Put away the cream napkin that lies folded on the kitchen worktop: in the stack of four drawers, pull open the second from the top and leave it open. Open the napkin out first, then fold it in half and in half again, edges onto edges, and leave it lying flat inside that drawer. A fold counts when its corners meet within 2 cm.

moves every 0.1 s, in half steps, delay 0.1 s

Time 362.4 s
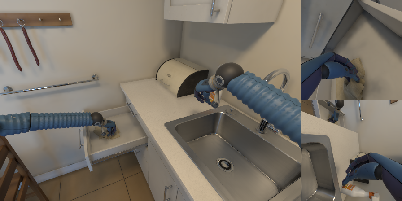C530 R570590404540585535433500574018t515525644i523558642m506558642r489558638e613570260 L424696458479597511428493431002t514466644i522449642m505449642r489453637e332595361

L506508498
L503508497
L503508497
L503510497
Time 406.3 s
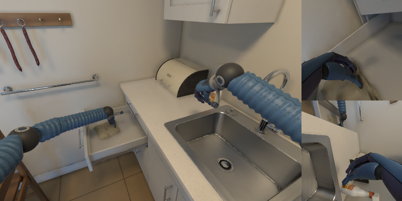C530 R570590404540585535433500574018t515525644i523558642m506558642r489558638e613570260 L424702494514599508545500411036t515484644i523433642m506433642r490432637e361616368

Lt500502500i500497500m500498500r500499500
L497504503500502500500t500505499i500494500m500494500r500496500
Li500496500m500496500r500498500
L497504503503502501500t501507499i500493500m500493500r500495500
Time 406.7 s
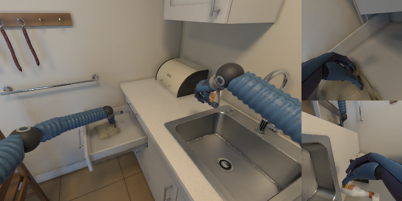C530 R570590404540585535433500574018t515525644i523558642m506558642r489558638e613570260 L424702495515599506544499410044t515488644i523429642m506430642r490429637e362617368

L497504503i500496500r500498500
L497504503503502501500t500508499i500493501m500493501r500496500
L499504503t500507499m500495500
L498504501503502501500t500509498i501492500m500492500r500495500
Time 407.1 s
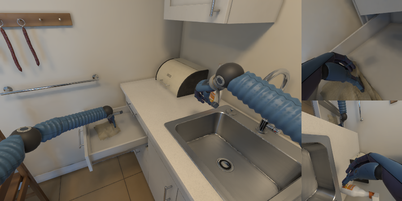C530 R570590404540585535433500574018t515525644i523558642m506558642r489558638e613570260 L423702497515599507543500410056t515494644i523422642m506423642r490425637e362617368

L498504501503504501500i501495500m500494500
L499504503t500509498i501493500m500493500r500495500
L499504503t500509498i500495500m500494500r500496500
L499504503500502500500t500510498i500494500m500493500r500495500
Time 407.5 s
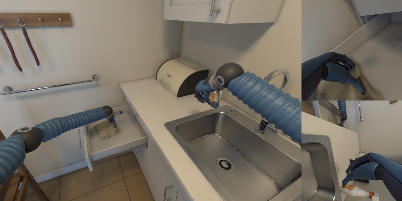C530 R570589404540585535433500574018t515525644i523558642m506558642r489558638e613570260 L423702498514599507541501409069t515500643i523416642m506416642r490419637e363617368

L499504503501504502500t500509498i500494500m500493501r500495500
L498502501t499507498i500495500m500492501
L498502501502502499500t499503499i500498500m500496501r500499500
Lt500494502i499505500m500501501r500504500
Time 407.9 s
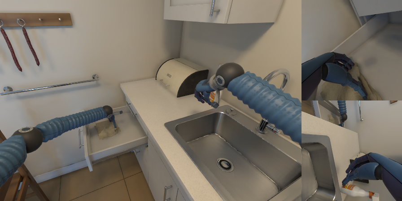C530 R570590404540585535433500574018t515525644i523558642m506558642r489558638e613570260 L423702499514599507539501408083t515509641i523409642m506413641r490414637e364617368

L497502499t500488503i499508500m500504501
Lt500487504i499508500
Lt500489503i500506500m500503500
Lm500503500r500503500
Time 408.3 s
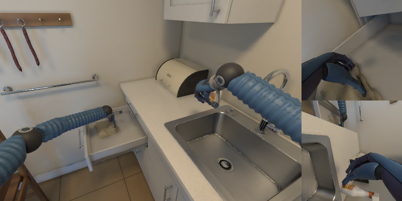C530 R570589404540585535433500574018t515525644i523558642m506558642r489558638e613570260 L423702499515599508539501408071t515502643i522416642m506416642r490418637e363618368

Lt500495501
L499504498501500502500t500496500r500503500
Lt500497500m500501500r500502500
L499500498t499498500r500503500
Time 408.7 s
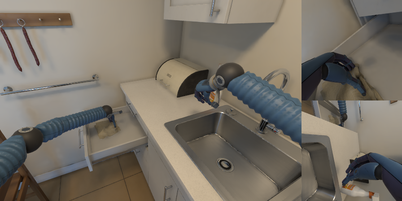C530 R570590404540585535433500574018t515525644i523558642m506558642r489558638e613570260 L423702499514599507539501408067t515501643i523419642m506419642r490421637e364618368

L499494496m500502501
L499490496m500501500
L499484496m500501500r500501500
L499476496t500499500m500501500r500502500
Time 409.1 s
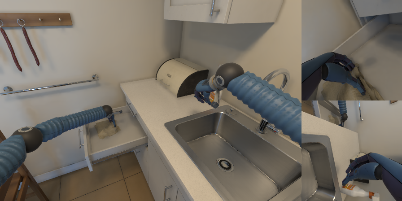C530 R570590404540585535433500574018t515525644i523558642m506558642r489558638e613570260 L423701499514599507539501408064t515499643i523419642m506420642r490423637e363617368

L497466497
L497460497t500503499i500497500m500495500r500491500
L497458497t500505499i500495500m500493500r500488500
L499472496
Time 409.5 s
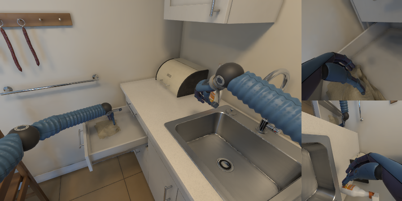C530 R570589404540585535433500574018t515525644i523558642m506558642r489558638e613569260 L422695499514599508539502408066t515499643i523418642m506418642r490420637e361615368

hold
hold
hold
L492494488499504504500t500499500i500501500m500501500r500501500
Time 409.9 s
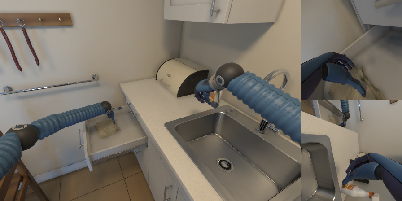C530 R570590404540585535433500574018t515525644i523558642m506558642r489558638e613570260 L422693499514599508539502408073t515503642i523414642m506414642r490413637e360613368

L481492477499508509500t500496501i500504500m500504500r500504500
L471490465498510511500t500495501i500505500m500505500r500505500
L465488459497514516500t500495501i500505500m500505500r500505500
L464488455496516518500t500496501i500505500m500505500r500505500
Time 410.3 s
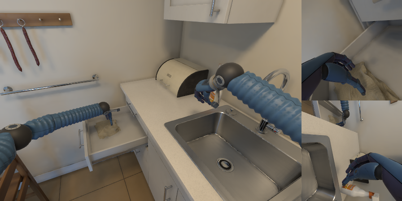C530 R570589404540585535433500574018t515525644i523558642m506558642r489558638e613570260 L417692493508600506534503406065t515499643i523419642m506418642r490417637e354612367

L464488455496516518500t500499500i500501500m500501500r500504500e461484490
L464490455495514516500t500495501i500503500m500502500e463484490
L464488455495516516500t500498500m500502500e462486488
L464488455495516516500m500502500
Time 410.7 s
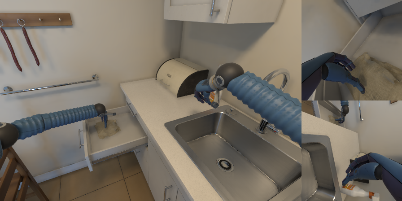C530 R570590404540585535433500574018t515525644i523558642m506558642r489558638e613570260 L409691484495600503522504403058t515494644i523422642m506421642r490422637e342608364

L464488455495514516500t500495501i500504500m500503500
L468492462496512514500t500501500i501500500m500501500
L478492472498510511500t500501500
L490494484i500498500m500499500
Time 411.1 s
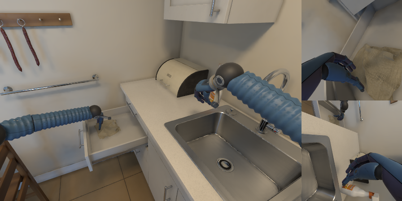C530 R570589404540585535433500574018t515525644i523558642m506558642r489558638e613570260 L401689476484599502512504401053t515493644i523425642m506424642r490422637e333605361

hold
L499496498
hold
Li500502500m500502500r500502500
L504498492501494502500t500496500i500505500m500505500r500505500
L508502487499488503500t500493500i500508500m500508500r500508500
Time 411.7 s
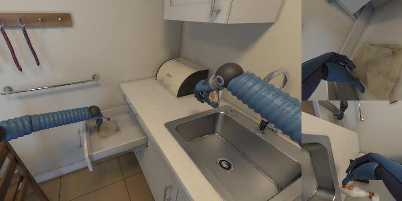C530 R570590404540585535433500574018t515525644i523558642m506558642r489558638e613570260 L400689475483598502510503401055t515494644i523424642m506424642r490422637e331605360

L512508481497480503500t500490500i500510500m500510500r500510500
L516510473497474503500t500495500i500505500m500505500r500505500e537506515
L519512470497470503500t500495500i500504500m500505500r500505500e542506517
L519512468498468505500m500501500
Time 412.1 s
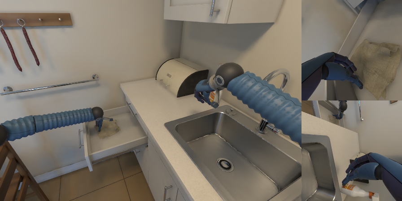C530 R570590404540585535433500574018t515525644i523558642m506558642r489558638e613570260 L402692471481598497524502403035t515484644i523434642m506434642r490432637e335606362

L516516471498472505500t500493500i500504499m500502499
L514512478497478503500t500499500i500501500m500501500
L507510485497484503500
L505510490498490501500
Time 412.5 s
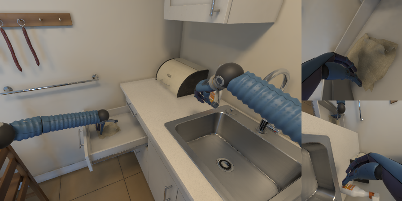C530 R570590404540585535433500574018t515525644i523558642m506558642r489558638e613570260 L405695465480598492543501410027t515479644i523437642m506436642r490435637e340607364

L502510495500496500500
L499510498
L501510497
L499510498
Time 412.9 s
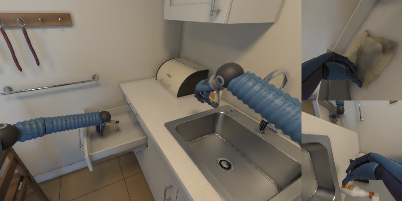C530 R570589404540585535433500574018t515525644i523558642m506558642r489558638e613570260 L406698464480597490547501412029t515481644i523436642m506436642r490435637e342609364

L499506498
hold
hold
hold
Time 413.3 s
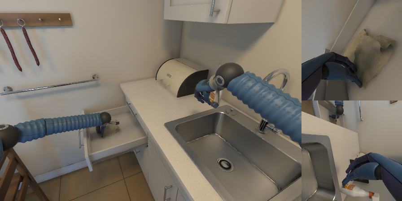C530 R570590404540585535433500574018t515525644i523558642m506558642r489558638e613570260 L406700464480597490547501412029t515481644i523436642m506436642r490435637e343610364

hold
L500500500
L500502500
L500504500
L500502500
L499502498
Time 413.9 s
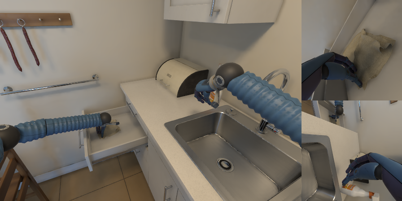C530 R570590404540585535433500574018t515525644i523558642m506558642r489558638e613570260 L406701465480597490547501411029t515481644i523436642m506436642r490435637e343611364

L499504498
L499504498
hold
Li501498501
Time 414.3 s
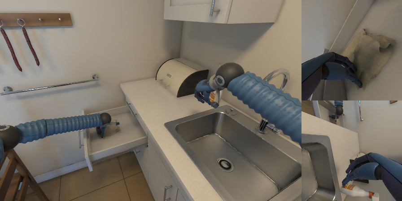C530 R570590404540585535433500574018t515525644i523558642m506558642r489558638e613570260 L406702465480597490547501412030t515481644i523437642m506436642r490435637e343611364

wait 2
L501504496t500499500i500499501r500503500
L502504493t500495501i500501500m500501500r500506500
L502504493t501491500i500504499m500503499
L502504493t501489501i500505499m500503499r500504500
L502504493498500501500t501490500i500505499m500503499
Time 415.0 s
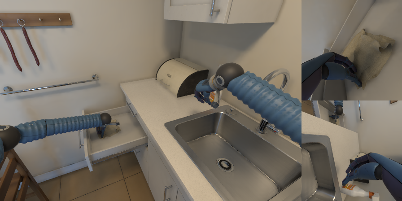C530 R570590404540585535433500574018t515525644i523558642m506558642r489558638e613570260 L406702464480597490547501412026t514479645i523438641m506438642r490440637e343611364

L502504493t501490500i500504499m500503499r500503500
L500504494i500503500m500503500
L500504494499500498500t502492500i499504500m500504500r500504500
Lt502493500i499504500m500504500r500504500
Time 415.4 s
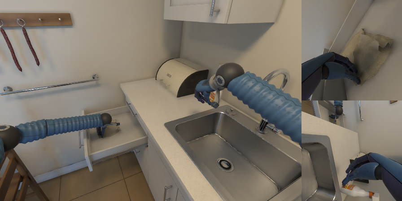C530 R570590404540585535433500574018t515525644i523558642m506558642r489558638e613570260 L407702463479597489547500412013t514471644i523444640m506442641r490444637e343611364

Lt502492500i500504500m500504500r500504500
Li500503500m500503500r500503500
Lt501495500r500503500
Lt501498500
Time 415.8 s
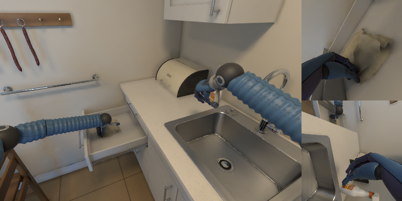C530 R570589404540585535433500574018t515525644i523558642m506558642r489558638e613570260 L407702463480597489547500412006t514468644i522447641m506446641r490448637e343611364

Lt501499500i500500501m500500501
Lt501500500
Lt501500500r499501500
L499504496498500501500t501500500i501499501
L499502496t501501500r500501500
L499502496496500499500t501498500i500500501m500501500
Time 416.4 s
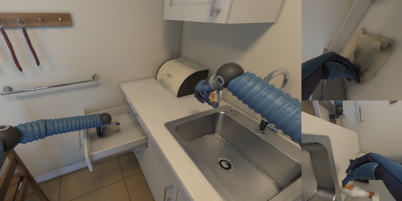C530 R570590404540585535433500574018t515525644i523558642m506558642r489558638e613570260 L407702463480597489547499412006t514469644i522448641m506447642r489451637e343611364

hold
L499502496497500499500t501494500i500502500m500502500r500501500
Lt501490499i500504499m500503499
L499504498497500499500t501490499
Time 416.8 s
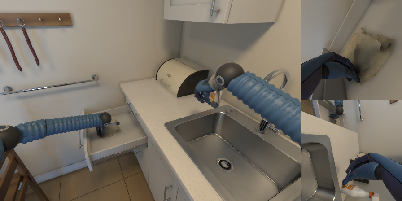C530 R570590404540585535433500574018t515525644i523558642m506558642r489558638e613570260 L407702463481597487547498412003t515467644i522449641m506449642r490452637e343611364

L501502497t501491499i499505499m500503499r500502500
Lt501492500i499506499m500503500r500503500
hold
Lt501491499r500502500
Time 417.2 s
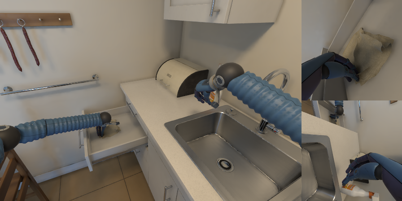C530 R570589404540585535433500574018t515525644i523558642m506558642r489558638e613570260 L407702463481597486547497412000t514464644i522451641m506451641r490454637e343611364

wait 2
Lm500503499
Li499505498
hold
Lr500501500
L499500498
L500494500
L501486502
L503482503
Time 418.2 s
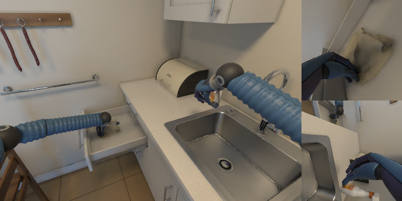C530 R570590404540585535433500574018t515525644i523558642m506558642r489558638e613570260 L407702463481597486547497412000t514464644i522452641m506452642r490457637e343611364

L501480504t501491499i499505498
L501480504t502491499i499506498m500502499r500501500
L502480506
L504482511t502491499
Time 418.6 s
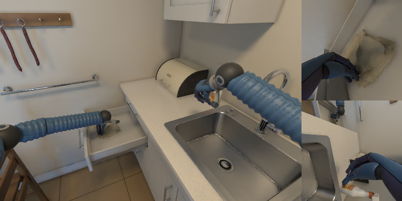C530 R570589404540585535433500574018t515525644i523558642m506558642r489558638e613570260 L407698465481597486547496412000t514462643i523452642m506453641r490457637e344610364

L503486514
L501488516m500502500
L501488516i499507498
L503486516
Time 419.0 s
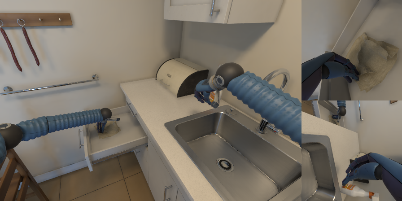C530 R570590404540585535433500574018t515525644i523558642m506558642r489558638e613570260 L407696468481597486547496412000t514462643i523452642m506454641r490457637e346610365

L502488512t502490499m500503499r500501500
hold
hold
L499496498i498507497
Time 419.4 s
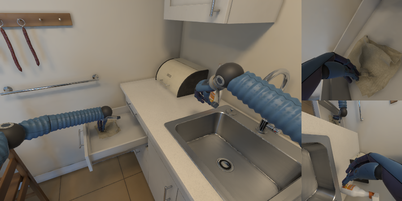C530 R570589404540585535433500574018t515525644i523558642m506558642r489558638e613570260 L408695471481597486547496412000t514462643i523453642m506454642r490458637e348610366

hold
L500496494
L500498483
L502498476e497500499
L501500472e495498498
L500500475
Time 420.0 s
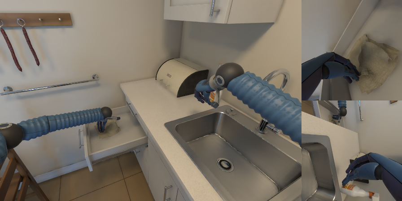C530 R570590404540585535433500574018t515525644i523558642m506558642r489558638e613570260 L408695468481597486547496412000t514462643i523453642m506455642r490458637e346609365

L500502477
L504504480
L504504482
L502506482
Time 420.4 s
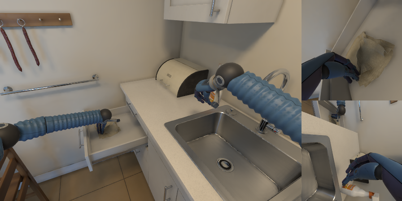C530 R570590404540585535433500574018t515525644i523558642m506558642r489558638e613570260 L408696463481597486547497412000t514462643i523453642m506455642r490458637e343609364

L503506484
L502506487
L499506492
L501506496
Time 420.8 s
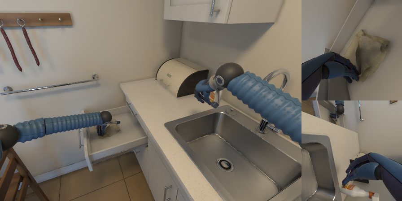C530 R570590404540585535433500574018t515525644i523558642m506558642r489558638e613569260 L409698460481597486547496412000t514462643i523453642m506455642r490458637e342610364

L501506497
L501504497
hold
L499498498
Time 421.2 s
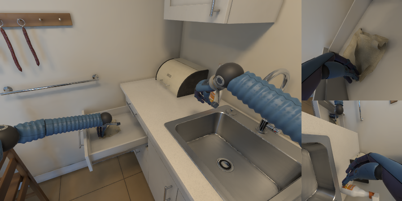C530 R570590404540585535433500574018t515525644i523558642m506558642r489558638e613570260 L409700460481597486547496412000t514462643i523453642m506455642r490458637e342611364

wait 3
L501496496
L502498493
L504498492t501494499i499504498m500500499r500497500
L503498490t501499500i499502499m500499500r500495500
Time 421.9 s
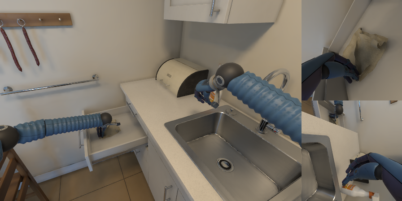C530 R570590404540585535433500574018t515525644i523558642m506558642r489558638e613570260 L409701460481597486547496412000t514462643i523452642m506455642r490458637e342611364

L503498490t501506501i500496500m500494501r500490500
L503498490t501503501i500499500m500498501r500495500
L504496492t501506500i500497500m500496500r500495500
L502492493t500503500
